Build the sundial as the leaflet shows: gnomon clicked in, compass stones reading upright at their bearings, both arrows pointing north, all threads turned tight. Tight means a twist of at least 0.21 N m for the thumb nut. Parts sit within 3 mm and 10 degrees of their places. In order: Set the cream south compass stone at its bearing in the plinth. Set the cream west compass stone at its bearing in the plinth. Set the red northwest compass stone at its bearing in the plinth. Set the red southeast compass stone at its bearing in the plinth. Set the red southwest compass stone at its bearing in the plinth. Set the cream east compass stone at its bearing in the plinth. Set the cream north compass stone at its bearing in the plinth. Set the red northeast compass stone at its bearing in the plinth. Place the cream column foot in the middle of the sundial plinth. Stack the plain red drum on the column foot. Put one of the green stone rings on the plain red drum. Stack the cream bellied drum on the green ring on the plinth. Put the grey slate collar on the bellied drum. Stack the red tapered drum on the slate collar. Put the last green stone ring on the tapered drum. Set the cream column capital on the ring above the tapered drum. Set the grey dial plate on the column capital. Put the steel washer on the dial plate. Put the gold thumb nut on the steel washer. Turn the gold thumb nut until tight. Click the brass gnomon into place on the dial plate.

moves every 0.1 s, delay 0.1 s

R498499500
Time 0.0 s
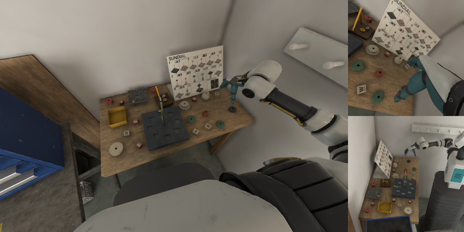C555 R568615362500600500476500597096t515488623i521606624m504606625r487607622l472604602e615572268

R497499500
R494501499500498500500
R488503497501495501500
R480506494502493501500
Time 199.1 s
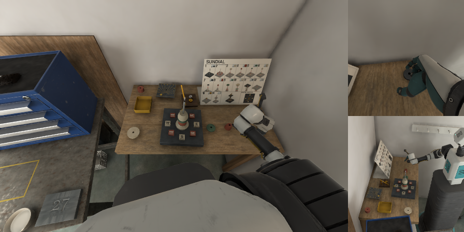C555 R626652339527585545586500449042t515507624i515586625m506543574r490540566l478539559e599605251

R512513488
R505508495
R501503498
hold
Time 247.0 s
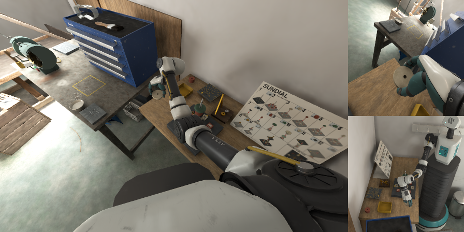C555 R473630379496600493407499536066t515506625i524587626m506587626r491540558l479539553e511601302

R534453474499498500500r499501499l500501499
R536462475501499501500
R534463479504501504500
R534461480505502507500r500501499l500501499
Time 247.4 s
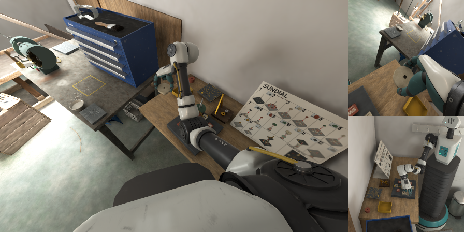C555 R488609370495600494407497535066t515506625i524587626m506587626r490541557l478541551e520606301

R537456476505502509500
R542457467503500507500
R546464460499497502500
R549475458495496496500
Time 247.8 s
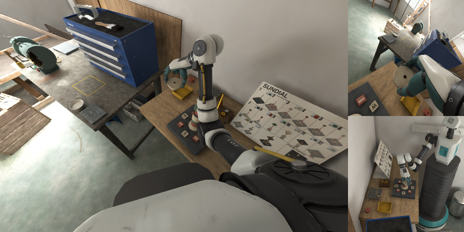C555 R503593359485599501408486536066t515506625i524587626m506587626r490542556l478542550e545608302

R550486460493496491500
R546491465493497491500
R540492470495498494500
R529494477
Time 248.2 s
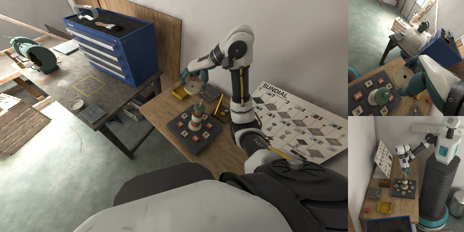C555 R520588346495600494406497533066t515506625i524587626m506587626r490542556l478542550e569603300

R519501484
R509504491
R502503497
hold
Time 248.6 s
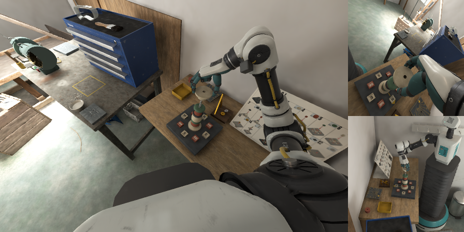C555 R529589339497600492405499532066t515506625i524587626m506587626r490542556l478542550e591593291

hold
R499498500
hold
hold
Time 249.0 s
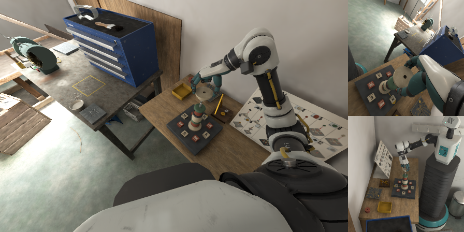C555 R529589339496600491405499532066t515506625i524587626m506587626r490542556l478542550e592593291

hold
hold
hold
hold
R498498500
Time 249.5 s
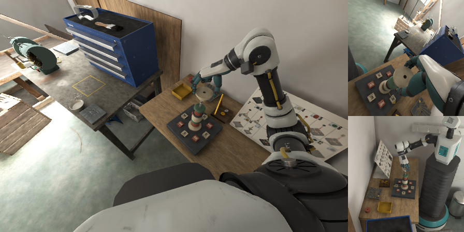C555 R529589339496600491405499532066t515506625i524587626m506587626r490542556l478542550e592593291

hold
hold
hold
R497504499501500499500
R496511499501500498500
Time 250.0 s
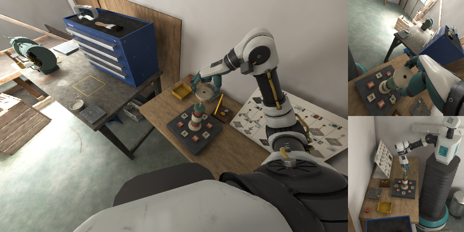C555 R529589339496600491405499532066t515506625i524587626m506587626r490542556l478542550e591593291

R496516499
R498518499
R499521499
R499524499
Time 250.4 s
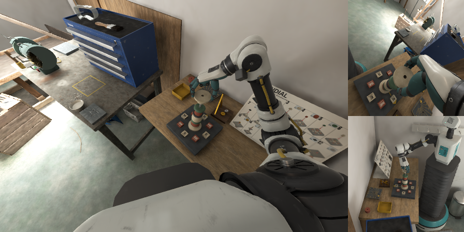C555 R529597339498600492405501532066t515506625i524587626m506587626r490542556l478542550e590599287

R499522499
R499517499
R498508499
hold
